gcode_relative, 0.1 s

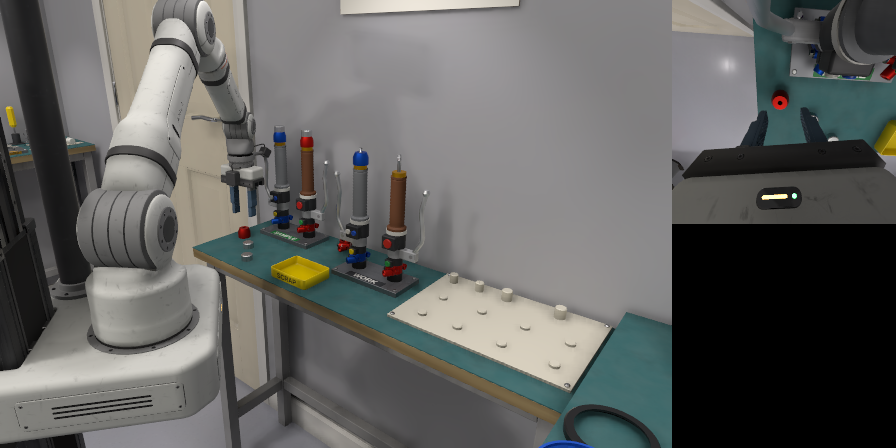R 227 560 73, -2 -1 -100, 72 -70 0, 47. Camera 223 -719 499, 18 92 -35, 98 -20 0

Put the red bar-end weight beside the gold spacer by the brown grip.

G91 G1 X-1.4 Y0.7 Z-1.6
